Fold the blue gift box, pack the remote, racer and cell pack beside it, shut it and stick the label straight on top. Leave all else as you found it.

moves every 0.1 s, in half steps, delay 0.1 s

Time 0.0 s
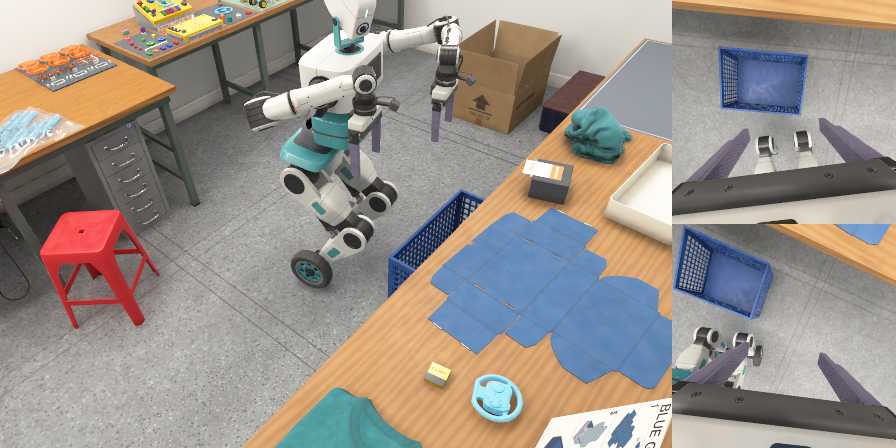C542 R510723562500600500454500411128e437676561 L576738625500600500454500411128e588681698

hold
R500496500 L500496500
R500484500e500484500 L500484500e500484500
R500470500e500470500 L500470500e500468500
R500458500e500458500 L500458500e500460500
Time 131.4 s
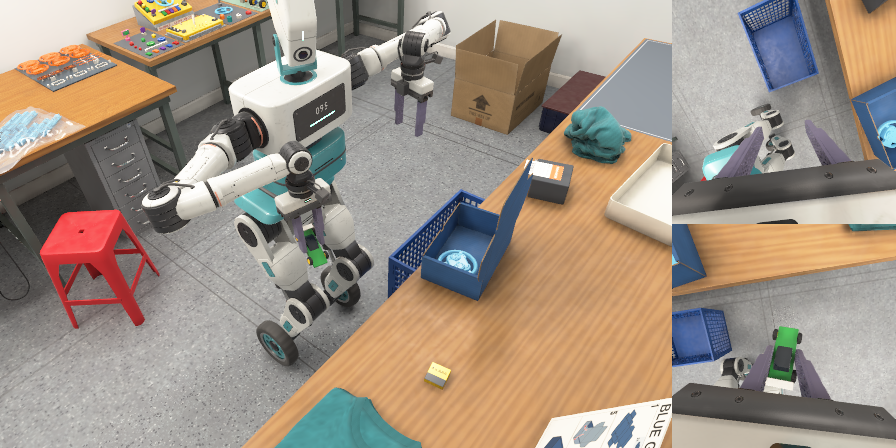C542 R475730481505600495417502445040e404670452 L544710587498600502562503422077e568660655

B514500533
R498500499 L499500498 B509500520
B503500508
R496498501
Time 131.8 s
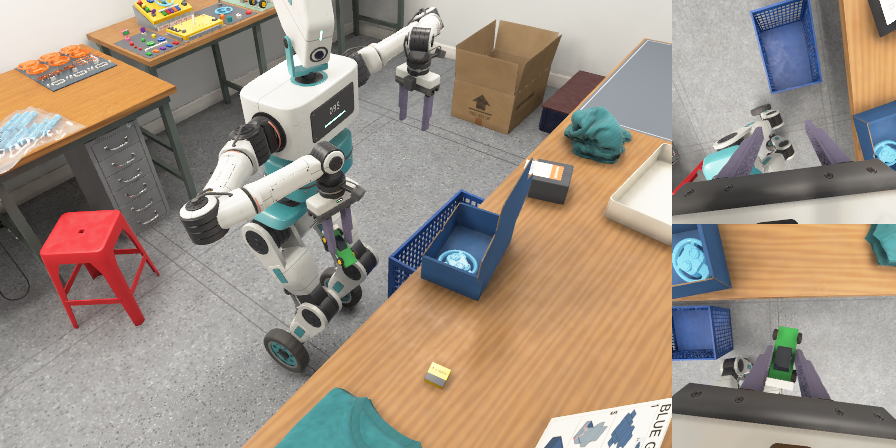C542 R490730480506600496423502436040e423671444 L548710593498600502570503429077e565659663

hold
hold
hold
hold
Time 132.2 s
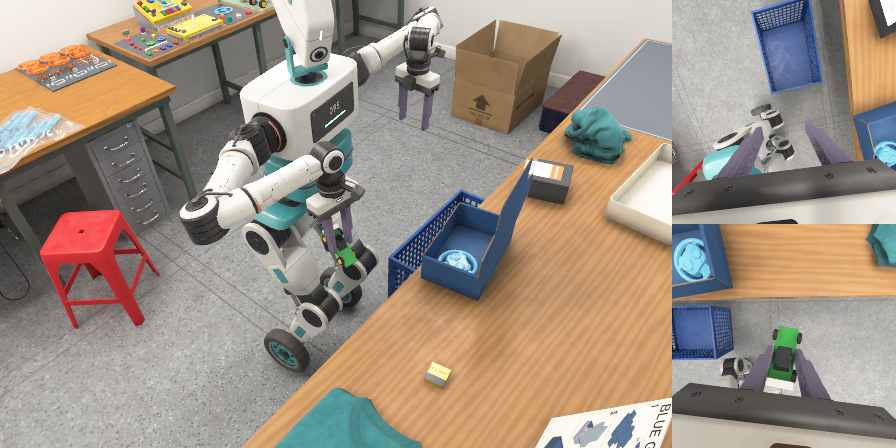C542 R490730481506600496423502436040e422671444 L548710593498600502570503429077e564659663

R500500500
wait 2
R543504511496496495500
R583506522492492492500
R601508526489490491500
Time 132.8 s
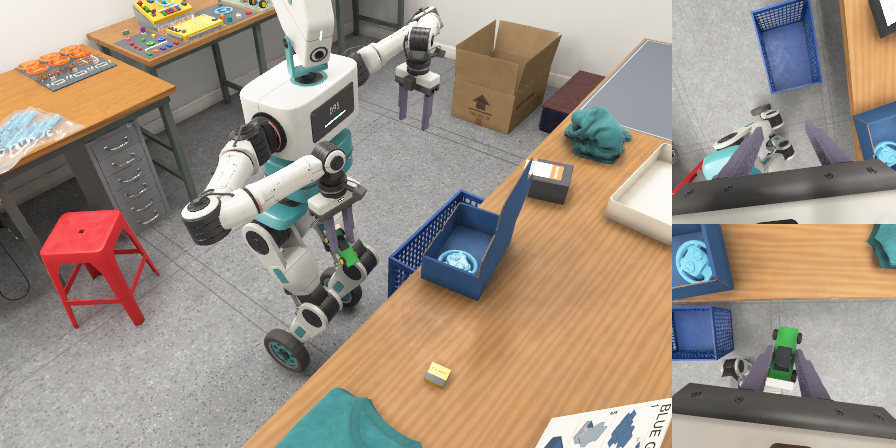C542 R493730481508600495424503435040e426670443 L547710593498600502570503429077e565659663

R600508524490490488500
R596506525492490488500
R599506526490490488500e590492518
R600508524490492488500
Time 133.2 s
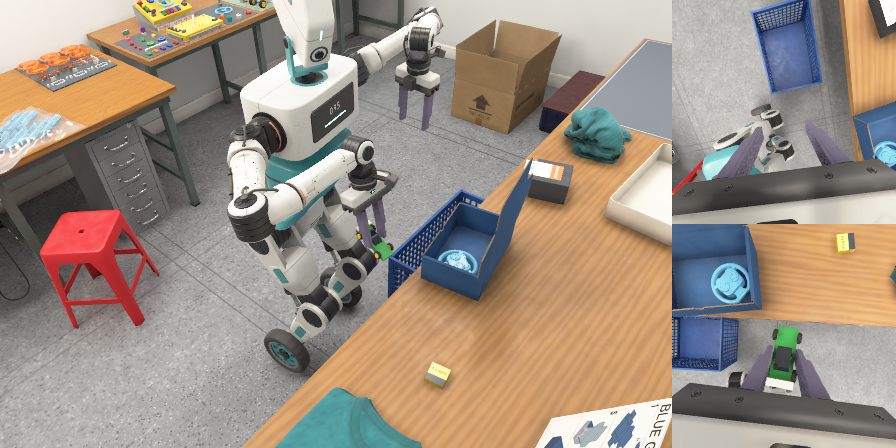C542 R515732487515598489429503430040e449670444 L548710593498600502570503429077e565659663

R600506524490492488500
R598506524490490488500
R598506524490490488500
R599506526490490488500
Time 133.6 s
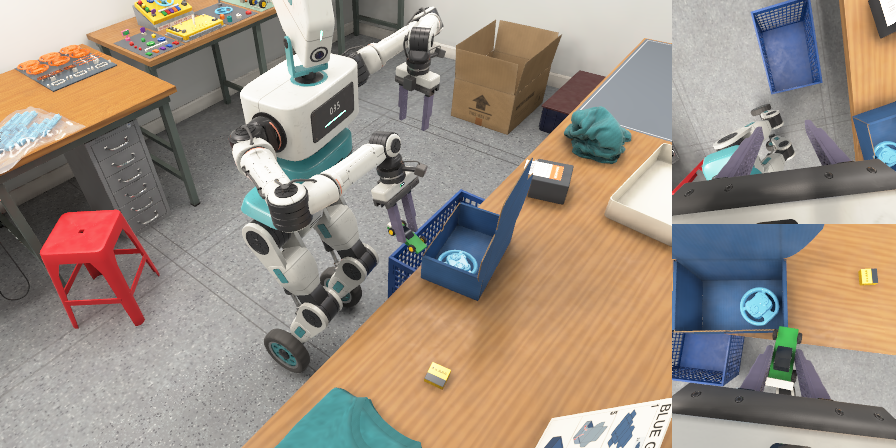C542 R537734493523596483434502425040e468669451 L548710593498600502570503429077e565659663

R598506524490490488500
R598506524490490488500
R598506524490490488500
R598506524490490488500
